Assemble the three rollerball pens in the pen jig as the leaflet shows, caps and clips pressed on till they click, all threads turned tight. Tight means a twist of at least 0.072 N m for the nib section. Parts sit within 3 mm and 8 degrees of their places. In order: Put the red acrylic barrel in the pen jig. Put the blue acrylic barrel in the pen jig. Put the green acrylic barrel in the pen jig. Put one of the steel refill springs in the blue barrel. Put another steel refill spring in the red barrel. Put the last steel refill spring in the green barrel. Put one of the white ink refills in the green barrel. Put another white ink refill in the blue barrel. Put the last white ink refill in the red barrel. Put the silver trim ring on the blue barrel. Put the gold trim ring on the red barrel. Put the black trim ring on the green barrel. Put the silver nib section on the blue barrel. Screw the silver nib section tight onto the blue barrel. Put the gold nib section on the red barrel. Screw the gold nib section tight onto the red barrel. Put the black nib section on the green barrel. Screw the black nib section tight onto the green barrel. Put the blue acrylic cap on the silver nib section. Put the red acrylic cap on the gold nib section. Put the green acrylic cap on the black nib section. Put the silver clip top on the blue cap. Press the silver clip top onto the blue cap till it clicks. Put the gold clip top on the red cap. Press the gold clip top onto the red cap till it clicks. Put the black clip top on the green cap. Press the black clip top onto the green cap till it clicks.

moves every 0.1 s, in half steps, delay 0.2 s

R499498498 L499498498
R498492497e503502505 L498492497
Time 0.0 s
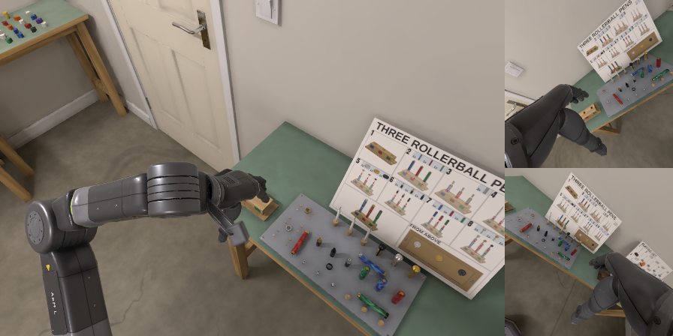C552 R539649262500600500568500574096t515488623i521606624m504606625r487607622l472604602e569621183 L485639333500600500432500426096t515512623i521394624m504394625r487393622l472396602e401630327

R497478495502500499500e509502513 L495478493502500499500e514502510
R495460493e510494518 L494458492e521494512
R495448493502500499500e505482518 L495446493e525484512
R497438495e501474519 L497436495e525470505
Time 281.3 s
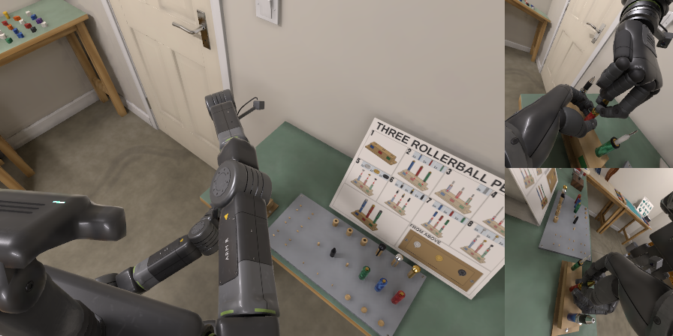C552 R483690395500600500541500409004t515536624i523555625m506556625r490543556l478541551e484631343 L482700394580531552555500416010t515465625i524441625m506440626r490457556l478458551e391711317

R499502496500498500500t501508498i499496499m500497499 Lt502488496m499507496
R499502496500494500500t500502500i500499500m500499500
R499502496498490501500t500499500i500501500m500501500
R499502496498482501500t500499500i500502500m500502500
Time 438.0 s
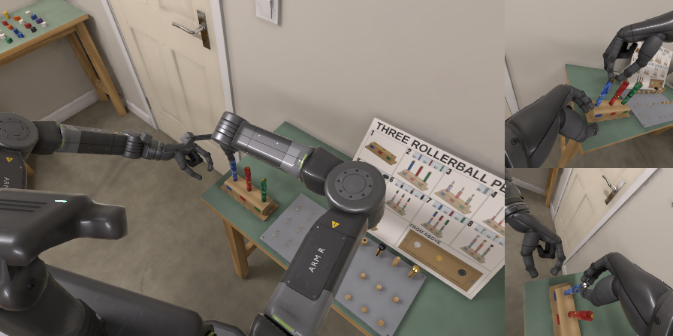C552 R472676405500600500490500599010t515533625i525556626m506560625r490543556l478542551e533617328 L450695404561557445433501426030t515475625i524431626m506431626r490460566l479461559e359621372

R502498496500486500500
R502498496501478502500
R502496496499470503500
R502496496499468503500
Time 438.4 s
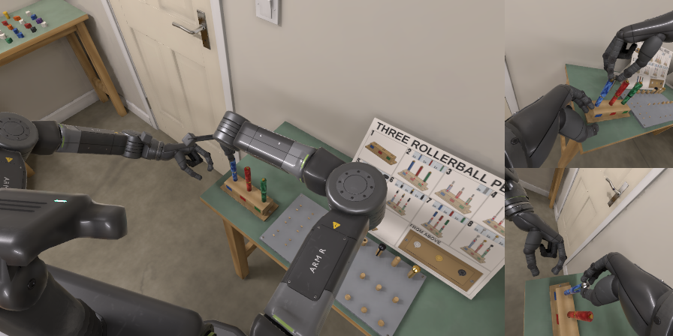C552 R472676405500600500484500599010t515533625i525556626m506560625r490542558l479541552e534617328 L449695404561557445433501426030t515475625i524431626m506431626r490460566l479461559e359621372

R501498497501470502500
R501500497501478502500
R501498497501486502500
hold
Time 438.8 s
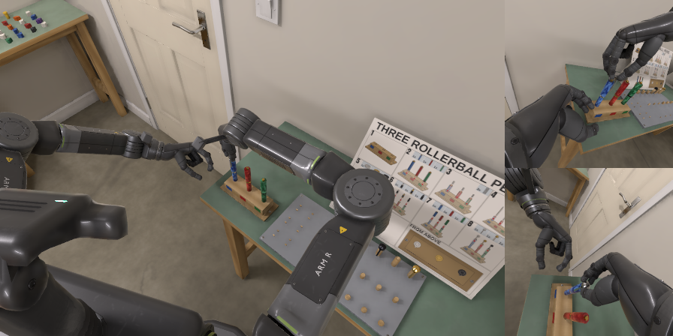C552 R472676405499600500465500593010t515533625i525556626m506560625r490542558l479541552e537620326 L450695404561557445433501426030t515475625i524431626m506431626r490460566l479461559e359621372

Rt502508497m500496498l500500501
hold
hold
hold
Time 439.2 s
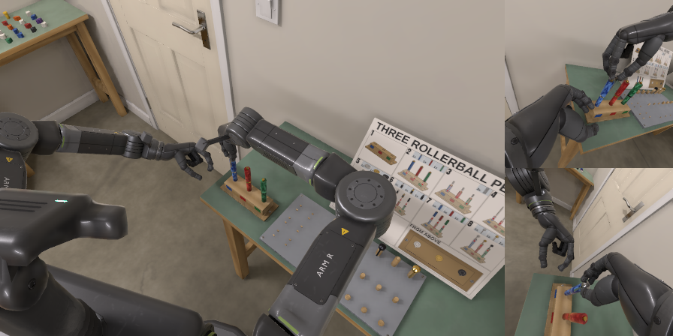C552 R472676405499600500461499592010t515533625i525556626m506560625r490542558l479541553e537621326 L450695404561557445433501426030t515475625i524431626m506431626r490460566l479461559e359621372

hold
hold
R501498497501500502500
R501500497504500502500
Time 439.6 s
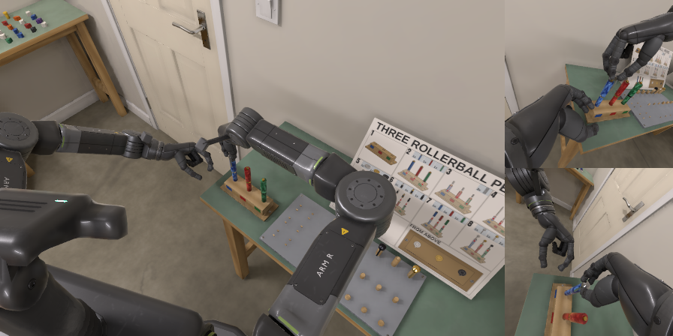C552 R472676405498600500461499592010t516533624i525556626m506560625r490542558l478541553e537621326 L450695404561557445433501426030t515475625i524431626m506431626r490460566l479461559e359621372

R501502497505500504500
R503502498505500504500
R503502498
R502502499
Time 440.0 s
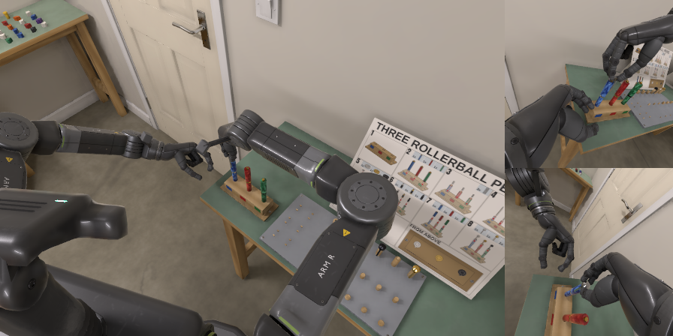C552 R472677405497600502461497592010t516533624i525556626m506560625r490542558l478541553e538622325 L450695404561557445433501426030t515475625i524431626m506431626r490460566l479461559e359621372

hold
R499502498
R501500497
R502500496
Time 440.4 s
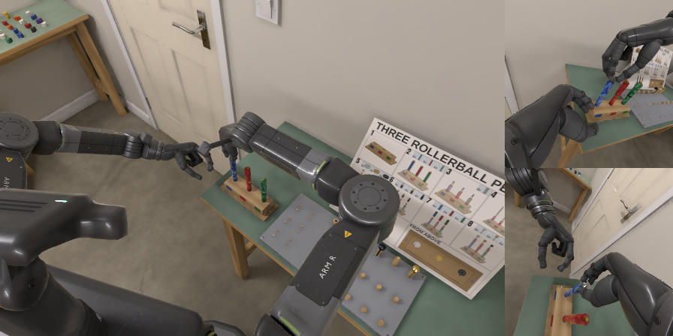C552 R472678405496600503461496592010t516533624i525556626m506560625r490542558l478541553e539623325 L450695404561557445433501426030t515475625i524431626m506431626r490460566l479461559e359621372

R502500496
R501502497e497498502
Re495496503
hold
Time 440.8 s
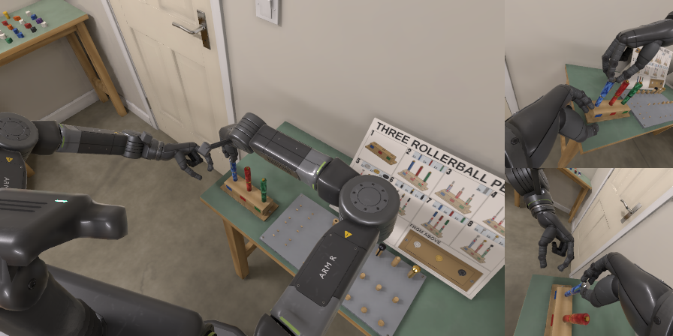C552 R472678405496600503461496592010t516533624i525556626m506560625r490542558l478541553e539623325 L450695404561557445433501426030t515475625i524431626m506431626r490460566l479461559e359621372

hold
R501498497500504500500t501506499m500497499
Rt500502500i500499500m500499500
Rt500499500i500501500m500501500
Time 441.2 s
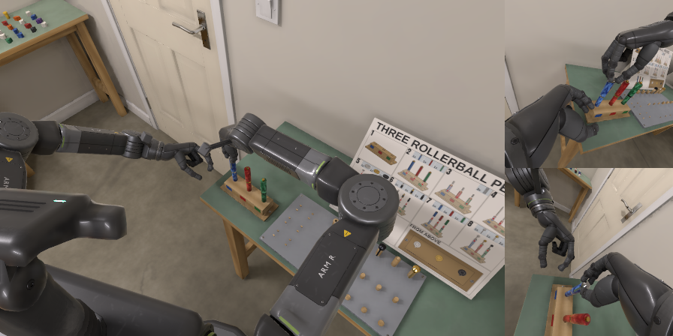C552 R472679405496600503461496592010t516533624i525556626m506560625r490542558l478541553e539622325 L450695404561557445433501426030t515475625i524431626m506431626r490460566l479461559e359621372

R501496497502498499500i500502500m500501500
R501488497499496498500t500498500i500502500m500502500
R501480497498498497500t500498500i500503500m500503500
R501476497497500495500t500497500i500503500m500504500
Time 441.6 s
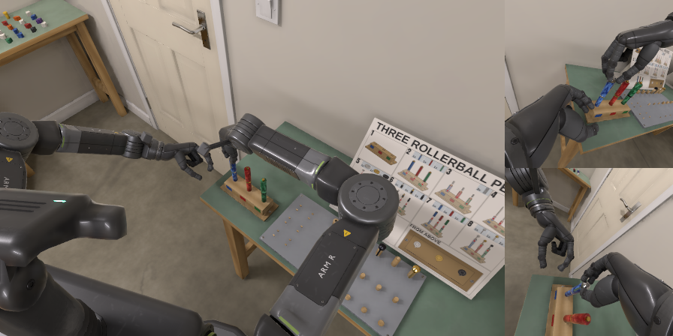C552 R472678405497600503462496592013t515531624i525558626m506561625r490542558l478541553e539622325 L450695404561557445433501426030t515475625i524431626m506431626r490460566l479461559e359621372

R501480497495500493500i499505500m500502500r500500502l500500501
R502488496t500500499i499505499r500498503l500499504
Rt500501500i499503499r500498504
Rr500498504l500500503
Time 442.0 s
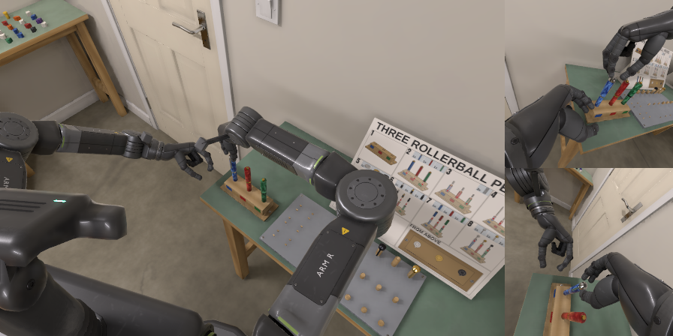C552 R472675404500600500461500592019t515529625i524562626m506564625r490542559l478541554e537620325 L450695404561557445433501426030t515475625i524431626m506431626r490460566l479461559e359621372

Rl500500502
Rr500500502
Rt500505500i500495500m500495500r500501503l501499502
hold
Rt500505500i500494500m500495500
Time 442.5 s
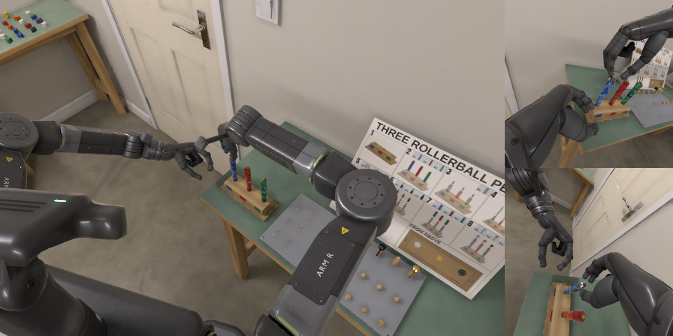C552 R472675404500600500461500592019t515530625i524564625m506564625r490540564l478540558e537620326 L450695404561557445433501426030t515475625i524431626m506431626r490460566l479461559e359621372

Rt500505500i500494500m500495500
Rt499505500i500494500m500495500
Rt499505500i500494500m500495500
Rt500505500i500494500m500495500
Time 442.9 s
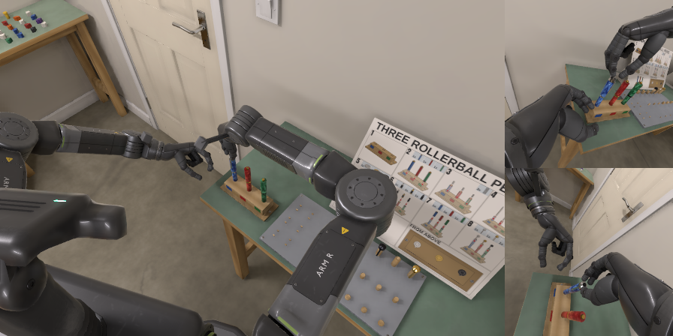C552 R472675404500600500461500592007t516535625i524558626m506558625r490540566l479539559e537620326 L450695404561557445433501426030t515475625i524431626m506431626r490460566l479461559e359621372

Rt500503500i500498500m500499500
Rt501509497i499495498m500495498r500500499l500500499
Rt502518493i497490496m499491496r500500497l500500498
R501502497t502520492i497491496m499490495l501500497
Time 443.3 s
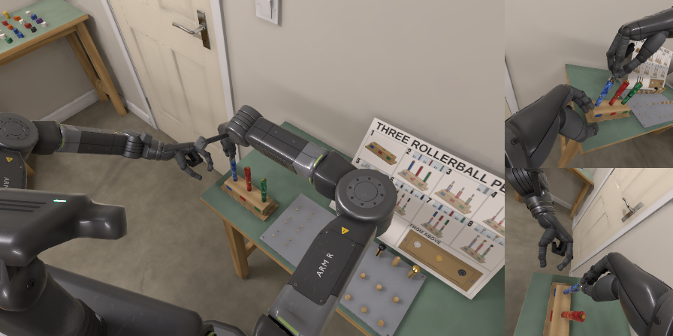C552 R472675404500600500461500592000t515541625i524552626m506553626r490540566l479539559e537620326 L450695404561557445433501426030t515475625i524431626m506431626r490460566l479461559e359621372

R501508497t502509497i499497499m499496499r500500497l501501497
R501514497t501503499i500501500m500499500r500500497
R502516499i501502500m499500500r500500497l500500498
R501522497t501503499m500501501r500501498l500500499
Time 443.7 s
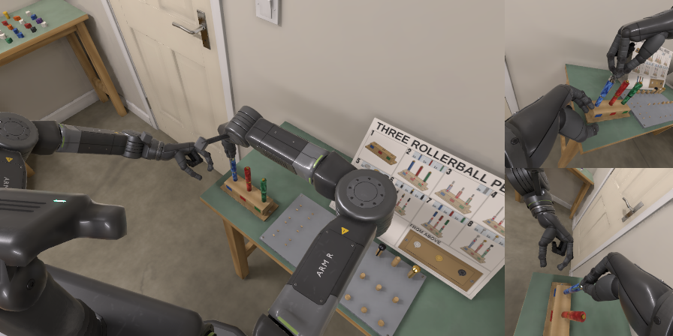C552 R472676404500600500461500592000t514542624i523547625m506550625r490540563l479540557e537620326 L450695404561557445433501426030t515475625i524431626m506431626r490460566l479461559e359621372

R501526497t502513495i500497498m500497499
R501528497t503525489i498492496m500493497
Rt504529487i497490495m499491496r500501498l500501498
R502522496i497492496r500501497
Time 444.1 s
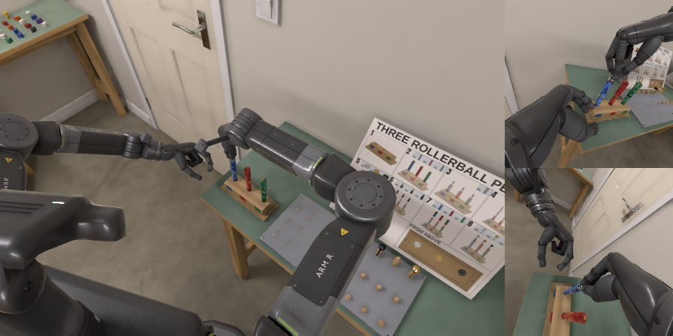C552 R472676405500600501461499592000t514540625i523547625m506548623r490541560l479540555e537621326 L449695404561557445433501426030t515475625i524431626m506431626r490460566l479461559e359621372

R504510495t503523490i497495497m499494497
R503502493t503524490i496493497m498493497r499501498l500501498
R504496495t501518493i497495497m498495498r499500500l501500500
R502492496t502520493i497492497m498494498
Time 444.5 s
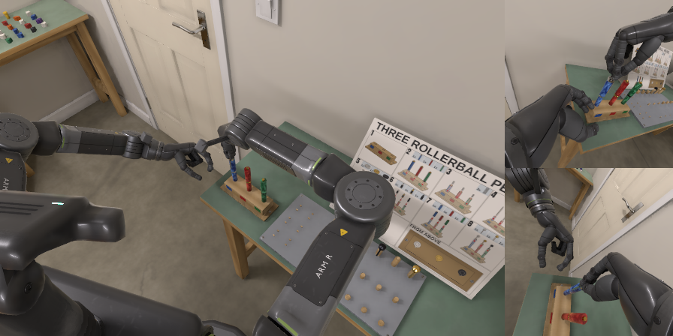C552 R472677405500600501461499592000t515543624i524547625m508548623r490542558l479541553e537621326 L450695404561557445433501426030t515475625i524431626m506431626r490460566l479461559e359621373

R499492496t501509497i500498499m498498500r500499502l500499501
Rl500499502e497488499
R499496496t501507497i500499499m499499499r500499503l500499502
Rt501509497m500498499l501499502
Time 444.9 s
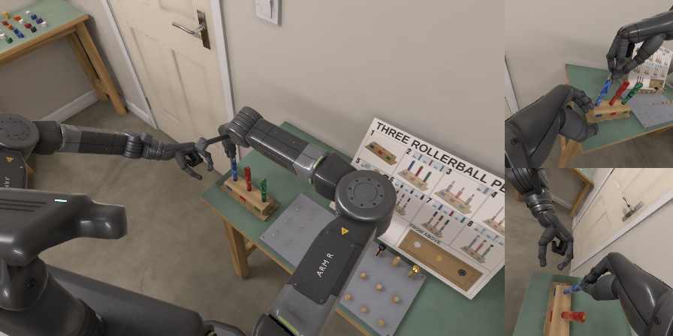C552 R472676405500600500461500592000t514542625i523548625m507549624r490542558l479541553e537621326 L450695404561557445433501426030t515475625i524431626m506431626r490460566l479461559e359621372

Rt502511497i499498499m500497499
Rt502516495i499496498m500495498
Rt502514495i499497498r500501499l500501500
Rt501506498i500500499m500499500r500501498l500501498
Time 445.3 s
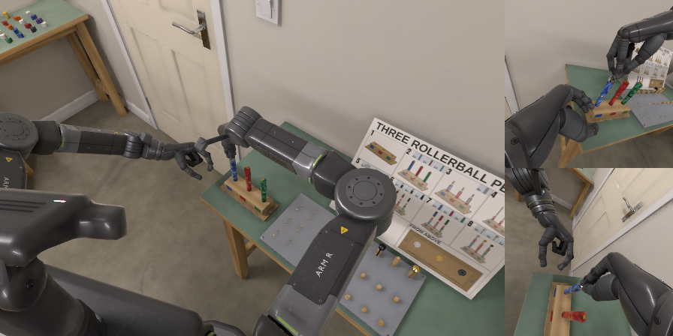C552 R472676404500600500461500592000t514542625i523548625m506549624r490541561l479539555e537619326 L450695404561557445433501426030t515475625i524431626m506431626r490460566l479461559e359621372

Rt500502499i501503501m500501501r500500499l500501500
Rt500501499i501504501m500502501r500500501l500500501
R502498499500504500500t500496500i502507502m500507501l501499502
Rt500489500i502516502m500513501r500500502l501498503
R501498497500500500500t500486500i502518502m500516501r500500502l500499504
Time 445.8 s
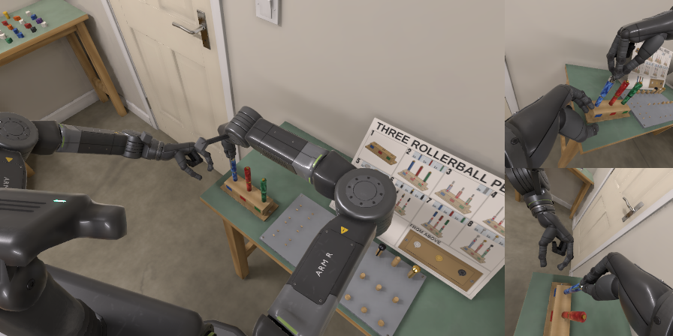C552 R472676404500600500461500592000t514541625i524549625m506550625r490541560l478540555e537619326 L450695404561557445433501426030t515475625i524431626m506431626r490460566l479461559e359621372

R499500498m500513500r500500502l500500503
R498506501i499507499m500509499r500500502
R498512504500498500500t501499500i498501498m500504499r500500502
R498516501m500499500
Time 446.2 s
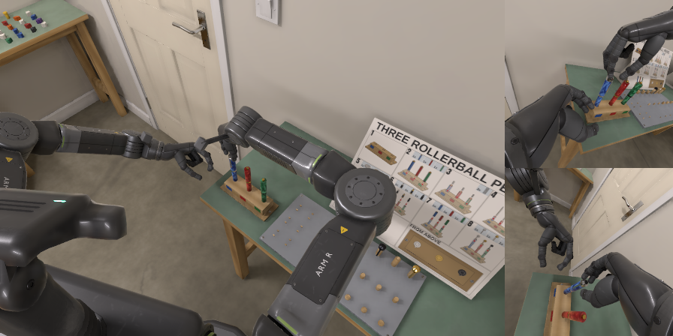C552 R472676404500600500462500592021t514529625i525565627m506565626r490541563l478539559e537619326 L450695404561557445433501426030t515475625i524431626m506431626r490460566l479461559e359621372

R502512499m500497500
R502506496r500499501
hold
R501500497r500499501
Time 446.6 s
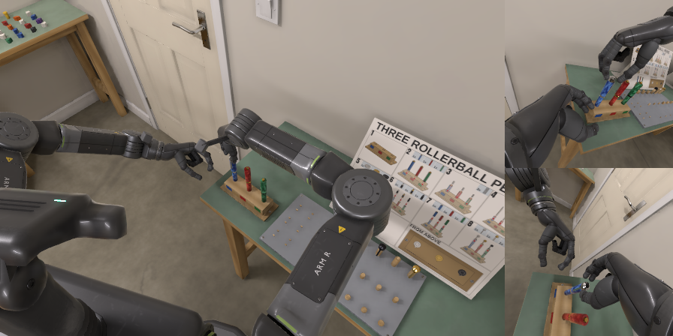C552 R472678405500600500461500592023t515528625i523566625m506567625r490541565l479539559e536621326 L450695404561557445433501426030t515475625i524431626m506431626r490460566l479461559e359621372

hold
hold
hold
Rt500505500i500496500m500496500
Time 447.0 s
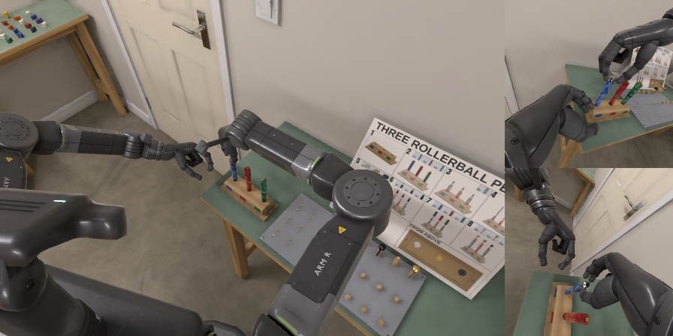C552 R472679405500600500461500592023t515528625i523566625m506566625r490540566l479539559e536621326 L450695404561557445433501426030t515475625i524431626m506431626r490460566l479461559e359621372

Rt500506500
Ri500496500m500495500
Rt500505500i500496500m500495500
Rt500503500i500496500m500495500
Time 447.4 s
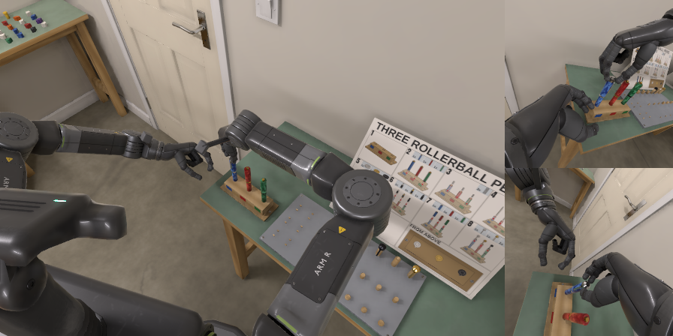C552 R472679405500600500461500592015t515532625i523562625m506563625r490540566l479539559e536621326 L450695404561557445433501426030t515475625i524431626m506431626r490460566l479461559e359621372

Rt500500499i500495500m500501500
Rt500503499i500499500m500499499
Rt501508498m500497499r500500499
Rt501511498i499499499m500495499r500500497l500500497
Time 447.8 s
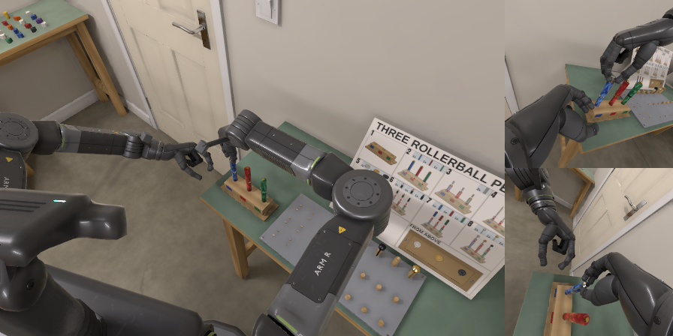C552 R472679405500600500461500592013t515532625i524559626m506561626r490540566l479539559e536621326 L450695404561557445433501426030t515475625i524431626m506431626r490460566l479461559e359621372

Rt501509498i499497499l501500497
Rt500507498r500500497
Rm500495498r500500497l501501498
Rl500500498
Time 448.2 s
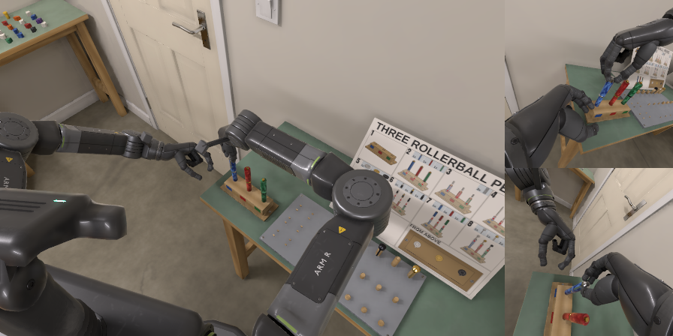C552 R472679405500600500461500592011t515534625i523560626m506561626r490540563l479539557e536621326 L450695404561557445433501426030t515475625i524431626m506431626r490460566l479461559e359621372

hold
R501496497t501508498r500501498l500501498
R501492497l500501498
R501490497r500501498
Rt500509498r500501498
R501494497i500496499l500501499
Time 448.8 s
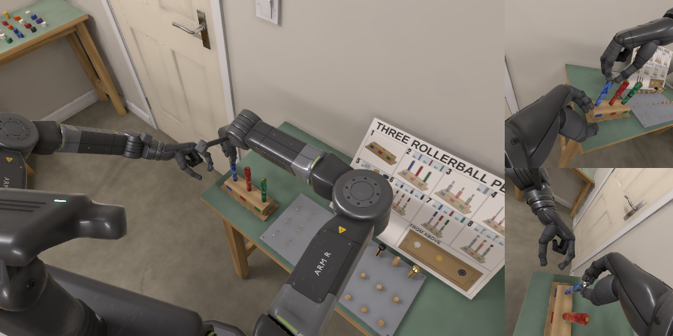C552 R472678405500600500461500592011t515534625i523560626m506560626r490541559l479541553e536621326 L450695404561557445433501426030t515475625i524431626m506431626r490460566l479461559e359621372

Rr500501499
hold
Rt501509497r499501499
hold
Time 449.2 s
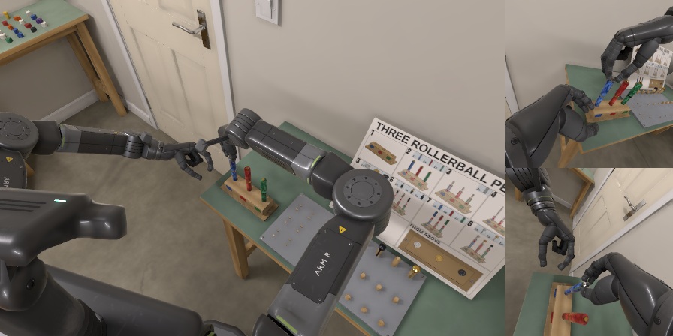C552 R472678405500600500461500592010t515534625i524559626m506560626r490542558l478541552e537621326 L450695404561557445433501426030t515475625i524431626m506431626r490460566l479461559e359621372

hold
R501500497500496500500
R501500497500492500500
R502502499500490500500
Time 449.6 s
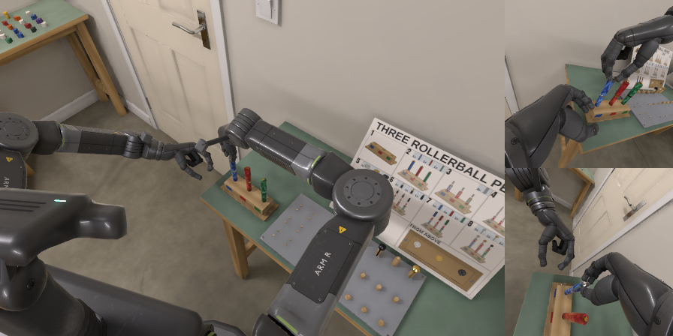C552 R472678405500600500461500592010t515534625i524559626m506560626r489542557l478542552e537621326 L450695404561557445433501426030t515475625i524431626m506431626r490460566l479461559e359621372

R502500499500492500500
R501500497500494500500
hold
hold
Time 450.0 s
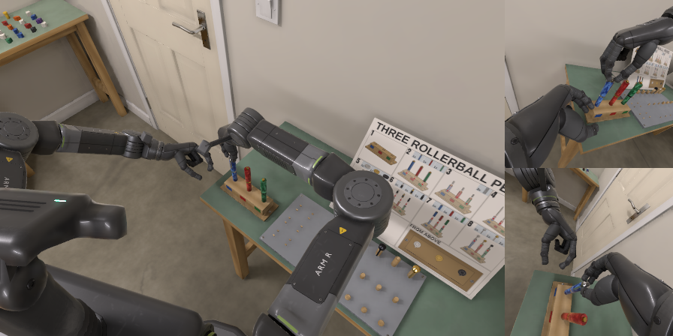C552 R472679405500600499456501590010t515534625i524559626m506560626r489542557l478542552e537622326 L450695404561557445433501426030t515475625i524431626m506431626r490460566l479461559e359621372

hold
R501498497500502500500t500504499i499498499m500497499
R501498497500504500500t500499500i500499500m500499500
Ri500501500m500501500
R499494498500498500500t500499500i500502500m500502500
R501480497t500499500i500503500m500503500
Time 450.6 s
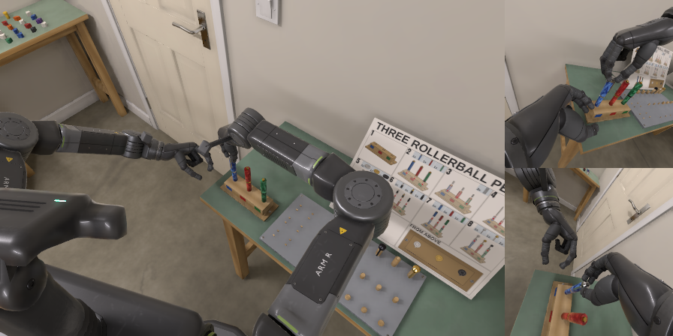C552 R472679405500600499456501590012t515533625i524560626m507561626r489542557l478542552e537622326 L450695404561557445433501426030t515475625i524431626m506431626r490460566l479461559e359621372

R504464495t500498500i500503500m500503500
R520448486501502502500t500492500i500508500m500507500r500500502l500500502
R538444471500504500500r500500504l501498505
R568464454500508500500t500494499m500504499e551480451
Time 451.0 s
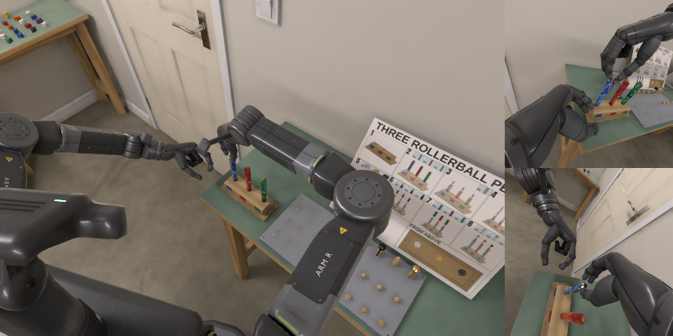C552 R472676405500600499455501589016t515532625i524562626m507564626r489542557l478542552e537621326 L450695404561557445433501426030t515475625i524431626m506431626r490460566l479461559e359621372

R586492441500508500500r500500504l500500503e566492433
R599514432500508500500r501498504l500500502e574506420
R599516432500508500500l500500502e570514415
R599520432500508500500r500499503e565520411
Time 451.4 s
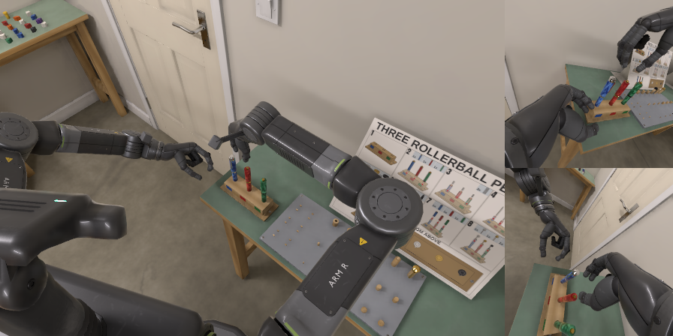C552 R483669398500600500459500591030t515524624i524569626m507569625r490542562l479540557e546617317 L449695404561557445433501426030t515475625i524431626m506431626r490460566l479461559e359621372

R597518433500508500500e557518410
R596518432498508501500r500500501l500499501e550520407
R598518430497508499500e545522403
R599518432499508498500l501499501e539522401
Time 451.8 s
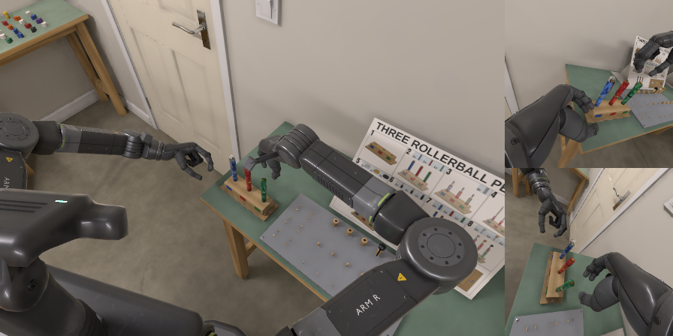C552 R502673385500600501464499593030t515524624i524569626m507569625r490541565l478540559e559620300 L450695404561557445433501426030t515475625i524431626m506431626r490460566l479461559e359621372

R597518433499508498500e531520401
R597516433500510500500e524522401
R595518433500508500500e516522407
R596518432500508500500
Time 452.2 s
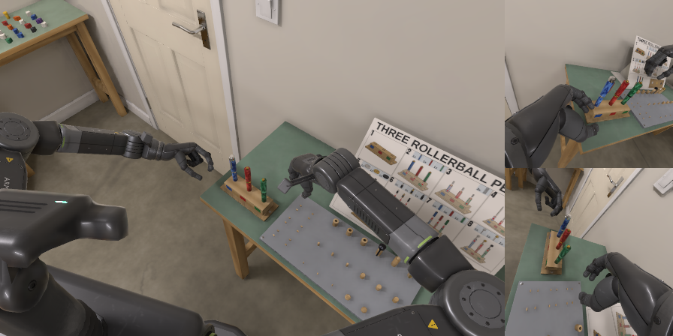C552 R521677373500600500469500595030t515524624i524569626m507569625r490540566l479539560e567625281 L450695404561557445433501426030t515475625i524431626m506431626r490460566l479461559e359621372

R597516433500508500500
R597518433500510500500
R596516434499508498500
R597518433499508498500
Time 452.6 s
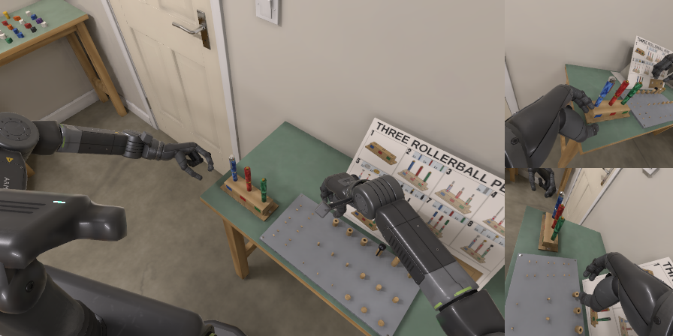C552 R540681360500600501475499597030t515524624i524569626m507569625r490540566l479539560e570629262 L450695404561557445433501426030t515475625i524431626m506431626r490460566l479461559e359621372

R596518434500508500500
R595516433500508500500
R596516432500508500500
R595516433499508498500
